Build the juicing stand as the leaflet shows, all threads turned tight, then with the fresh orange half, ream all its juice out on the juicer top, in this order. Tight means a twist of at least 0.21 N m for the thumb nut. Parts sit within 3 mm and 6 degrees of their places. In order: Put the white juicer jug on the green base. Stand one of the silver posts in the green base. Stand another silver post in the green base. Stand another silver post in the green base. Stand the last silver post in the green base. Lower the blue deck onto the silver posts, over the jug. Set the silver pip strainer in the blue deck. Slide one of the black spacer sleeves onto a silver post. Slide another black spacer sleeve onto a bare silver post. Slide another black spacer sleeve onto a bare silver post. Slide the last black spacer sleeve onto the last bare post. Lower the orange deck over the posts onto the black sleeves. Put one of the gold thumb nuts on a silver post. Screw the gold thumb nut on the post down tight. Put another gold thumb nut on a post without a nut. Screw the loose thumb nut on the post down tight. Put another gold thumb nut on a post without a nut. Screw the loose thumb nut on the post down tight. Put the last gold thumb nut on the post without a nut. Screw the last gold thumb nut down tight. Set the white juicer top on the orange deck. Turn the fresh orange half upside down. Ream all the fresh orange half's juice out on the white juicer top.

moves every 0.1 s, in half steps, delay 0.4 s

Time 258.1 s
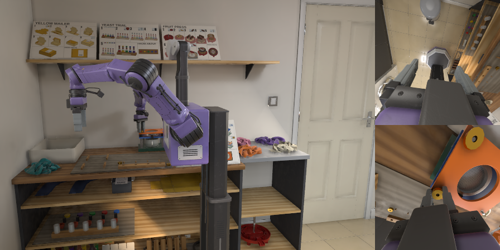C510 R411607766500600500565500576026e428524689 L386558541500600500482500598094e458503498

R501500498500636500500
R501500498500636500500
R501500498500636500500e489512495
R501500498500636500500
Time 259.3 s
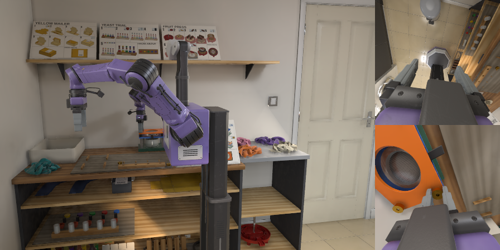C510 R411607766500600500483500401026e422530686 L386558541500600500482500598094e458503498

hold
hold
hold
R500500500498454499511
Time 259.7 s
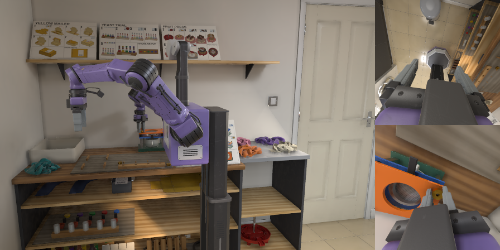C510 R411607766499600500425500434026e421531685 L386558541500600500482500598094e458503498

R500500500499408497500
R500500500500374500500e505496504
R501498498500366500500
R501498498500366500500
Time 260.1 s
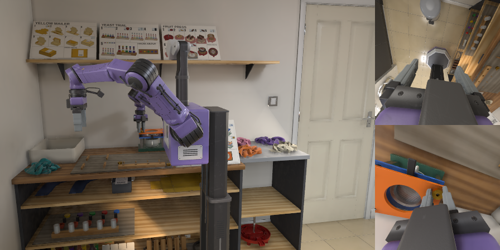C510 R411607766499600500424500435026e421531685 L386558541500600500482500598094e458503498

R500498500500366500500e506494502
R500500500500366500500
R500500500500364500500
R500500500500364500500e507492503
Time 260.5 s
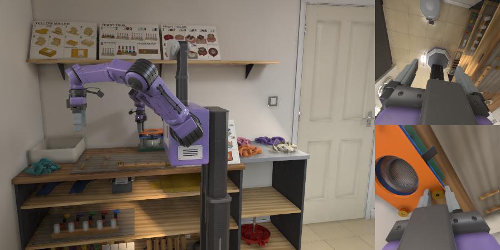C510 R411607766500600500487500401037e422531686 L386558541500600500482500598094e458503498

R500500500500364500500
R500498500500364500500
R500498500500364500500
R501498498498366499500e509490504
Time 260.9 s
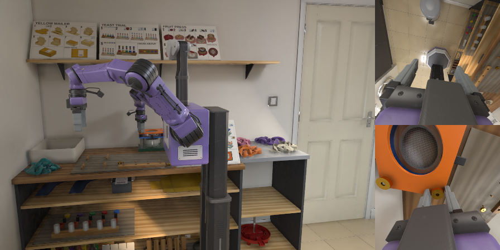C510 R411607766500600500556500417037e423529686 L386558541500600500482500598094e458503498

R501500498500366500500
R500500500500364500500
R500502500500364500500e513490505
R500500500500364500500
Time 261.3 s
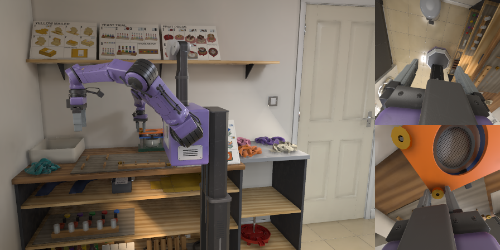C510 R411607766500600500599500486037e425527687 L386558541500600500482500598094e458503498

R500500500500366500500
R500498500500366500500e517488507
R501498498500372500500
R500500500501410498500
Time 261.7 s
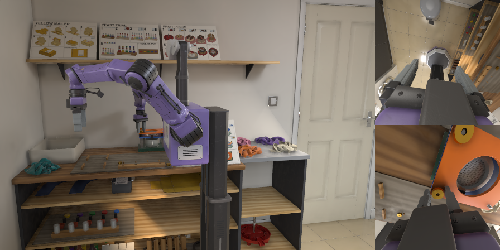C510 R411607766500600500570500571037e427525688 L386558541500600500482500598094e458503498

R500500500500462500483
R500500500500534500500
R501500498500590500500
R501500498501622498500e479512489
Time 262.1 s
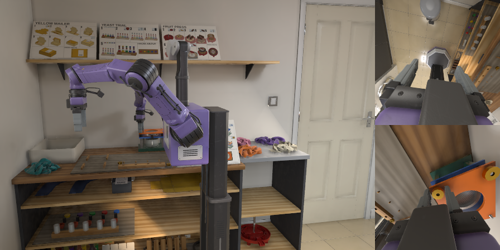C510 R411607766500600500498500600037e430523690 L386558541500600500482500598094e458503498

R503500499500634500500
R503500499500636500500
R501500498500636500500e480516490
R501500498501636498500
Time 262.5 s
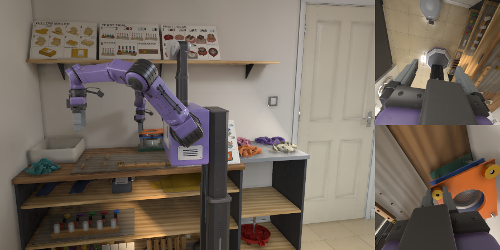C510 R411607766500600500520500598026e430523690 L386558541500600500482500598094e458503498

R501500498501636498500
R501500498500636500500
R501500498500636500500e487514495
R501500498500634500500
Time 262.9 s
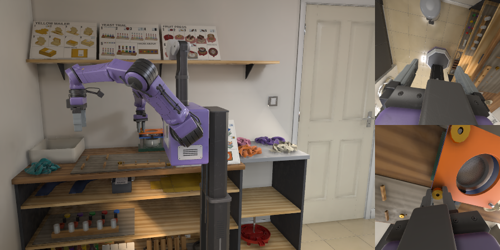C510 R411607766500600500586500551026e427525688 L386558541500600500482500598094e458503498

R501500498500634500500
R501500498500636500500e491512496
R501500498498636499500
R501500498498636499500
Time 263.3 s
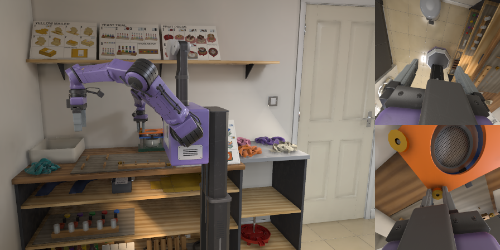C510 R411607766500600500598500481026e425527687 L386558541500600500482500598094e458503498

R499500497498636499500e491512496
R501500498500636500500
R501500498500636500500
R500500500500636500500
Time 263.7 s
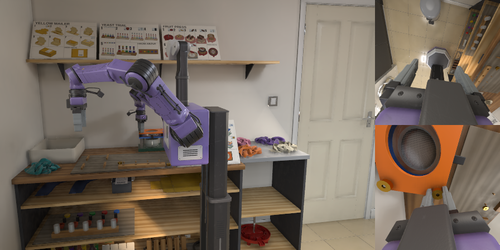C510 R411607766499600500552500415026e423529686 L386558541500600500482500598094e458503498

R500500500500628500500e494510500
R500500500498590499500
hold
R500500500500514500500
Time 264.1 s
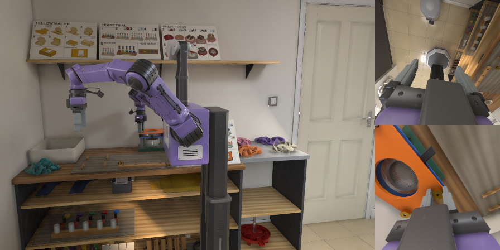C510 R411607766499600500462500407026e422530685 L386558541500600500482500598094e458503498

hold
hold
R501500498500454500511
R501500498500406500500
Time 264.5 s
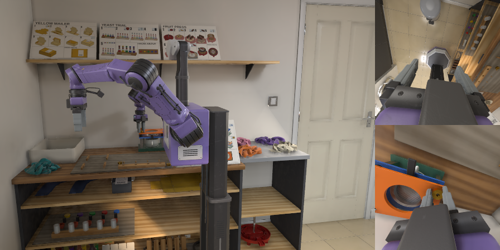C510 R411607766500600500423500437026e421532685 L386558541500600500482500598094e458503498

R501500498500374500500e504494502
R500498500500366500500
R500498500500364500500
R498500499500364500500e504496502
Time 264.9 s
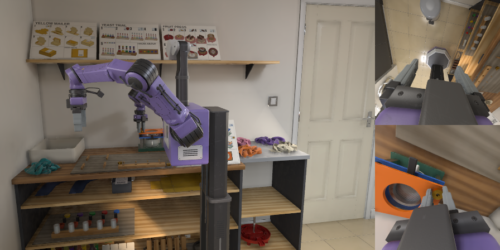C510 R411607766500600500432500427037e421531685 L386558541500600500482500598094e458503498

R500500500500364500500
R500500500500364500500
R500498500500364500500e507492503
R500500500500364500500
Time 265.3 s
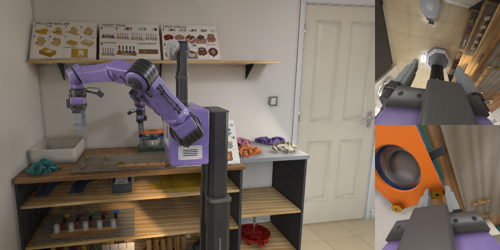C510 R411607766500600500507500400037e422530686 L386558541500600500482500598094e458503498

R501500498500364500500
R500500500500364500500e509490504
R501498498500364500500
R502498501500364500500
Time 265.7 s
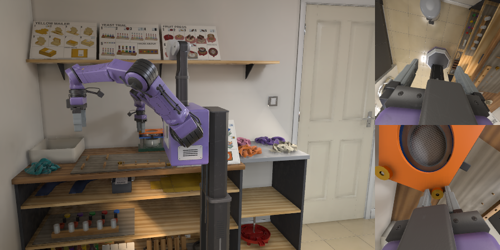C510 R411607766500600500578500438037e423529687 L386558541500600500482500598094e458503498

R500500500500366500500e510490506
R500500500500366500500
R500500500501364498500
R500500500500364500500
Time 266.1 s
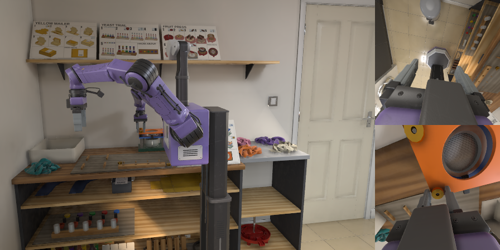C510 R411607766500600500599500517037e425527687 L386558541500600500482500598094e458503498

R500500500500364500500e516488504
R501498498500372500500
R501498498501410498500
R500500500500462500479
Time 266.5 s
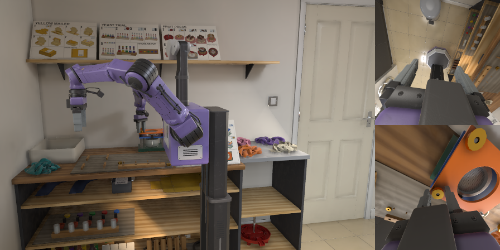C510 R411607766500600500554500584037e427525689 L386558541500600500482500598094e458503498

R500500500500532500500
R500500500500586500500
R501500498500618500500e480514490
R501500498500628500500
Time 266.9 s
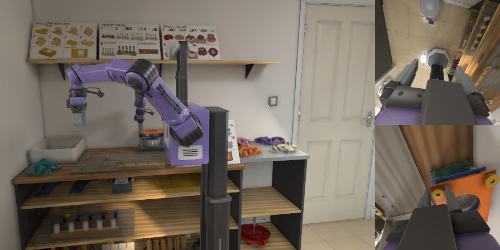C510 R411607766500600500489500599037e430523690 L386558541500600500482500598094e458503498

R501500498500630500500
R501500498500630500500
R501500498500630500500e483514493
R501500498500632500500
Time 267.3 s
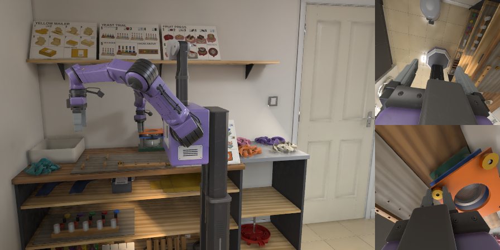C510 R411607766500600500537500593026e429524689 L386558541500600500482500598094e458503498

R501500498500632500500
R501500498500632500500e487514495
R501500498500630500500
R501500498500630500500
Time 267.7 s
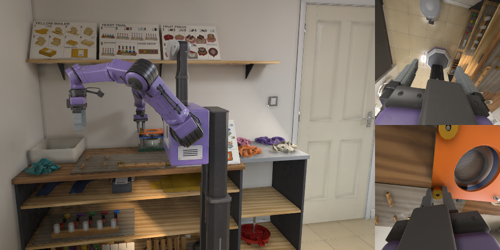C510 R411607766500600500593500538026e426526688 L386558541500600500482500598094e458503498

R499500497500630500500
R499500497500630500500e491510496
R499500497500630500500
R499500497500624500500
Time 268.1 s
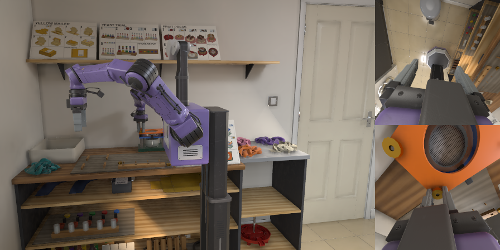C510 R411607766500600500591500459026e424528687 L386558541500600500482500598094e458503498

R499500497500586500500
R501500498500544500500e496506500
hold
hold
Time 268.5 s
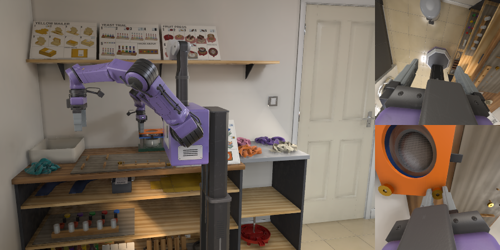C510 R411607766500600500535500406026e423529686 L386558541500600500482500598094e458503498

hold
R499500497500540500500
R499500497500574500500
R499500497500570500500
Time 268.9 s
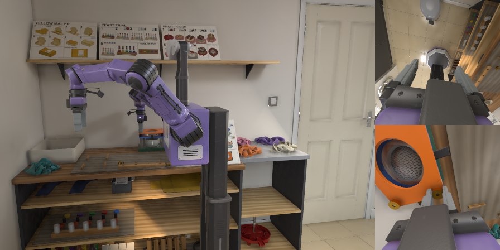C510 R411607766500600500507500400026e422530686 L386558541500600500482500598094e458503498

hold
R500500500500512500500
hold
hold
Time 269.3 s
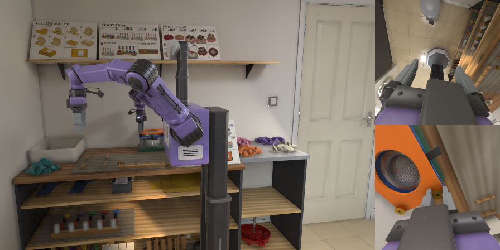C510 R411607766500600500480500402026e422530686 L386558541500600500482500598094e458503498

R498500499500536500500e494508498
R498500499500568500500
R498500499500564500500
hold
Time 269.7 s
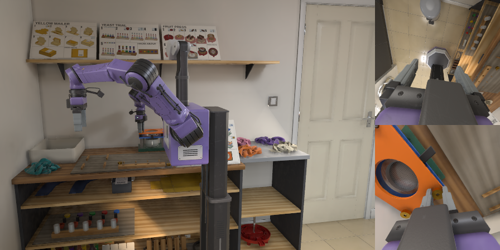C510 R411607766500600500471500404026e422530686 L386558541500600500482500598094e458503498

hold
hold
hold
R498500499500520500500
